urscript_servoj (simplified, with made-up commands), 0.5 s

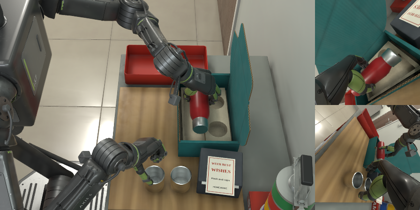R joints 20 54 -20 130 64 -70 -37, 420 -207 108, 42 -12 -90, 26 97 -1, 69, tips 15 5 125, 24 88 125, 6 88 125, -10 40 66, -21 39 60. L joints 70 12 -73 88 31 -99 58, 554 37 110, -3 26 -96, -100 1 3, 51, tips 15 -14 124, 24 -80 125, 6 -80 126, -10 -43 56, -22 -42 51. Torso joints 457. Camera 440 -790 1086, -1 63 -77, 100 2 0
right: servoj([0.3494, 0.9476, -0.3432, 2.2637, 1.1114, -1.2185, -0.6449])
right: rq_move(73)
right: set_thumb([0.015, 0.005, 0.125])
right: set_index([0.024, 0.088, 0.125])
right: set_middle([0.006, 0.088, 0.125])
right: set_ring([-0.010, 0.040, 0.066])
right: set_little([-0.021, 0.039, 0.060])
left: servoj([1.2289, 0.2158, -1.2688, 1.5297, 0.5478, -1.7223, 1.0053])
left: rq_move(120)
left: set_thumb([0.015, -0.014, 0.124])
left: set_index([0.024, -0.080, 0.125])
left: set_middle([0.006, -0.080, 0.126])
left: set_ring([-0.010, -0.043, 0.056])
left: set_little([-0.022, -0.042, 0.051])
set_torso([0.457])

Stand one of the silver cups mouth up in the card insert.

right: servoj([0.2660, 0.9370, -0.3628, 2.2334, 1.0589, -1.1339, -0.6852])
right: set_thumb([0.015, 0.004, 0.125])
right: set_middle([0.006, 0.089, 0.125])
right: set_ring([-0.010, 0.041, 0.066])
left: servoj([1.1723, 0.2121, -1.3052, 1.5361, 0.4970, -1.7104, 1.0439])
left: rq_move(159)
left: set_thumb([0.016, -0.041, 0.118])
left: set_index([0.023, -0.067, 0.123])
left: set_middle([0.006, -0.066, 0.123])
left: set_ring([-0.010, -0.043, 0.055])
left: set_little([-0.021, -0.041, 0.052])
